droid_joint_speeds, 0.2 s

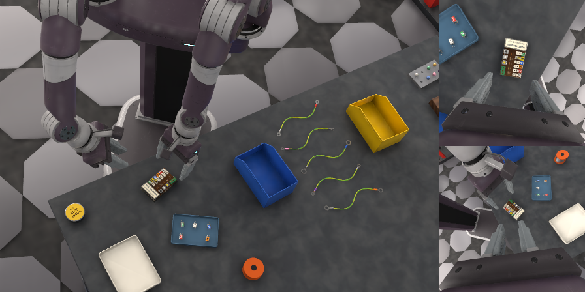R joints -5 52 8 94 48 47 35, 447 -34 186, -19 53 -83, 94 34 0, 30. L joints -15 13 91 64 107 5 55, 373 90 62, 21 -14 -97, -54 -84 0, 80. Torso joints 830. Camera 1086 168 1526, -48 2 -88, -18 98 12

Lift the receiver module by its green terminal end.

[0.05, 0.05, 0.03, -0.04, 0.12, 0.12, -0.17, 0.68, -0.01, 0.07, 0.11, -0.18, 0.02, 0.00, -0.02, 0.15, 0.000]
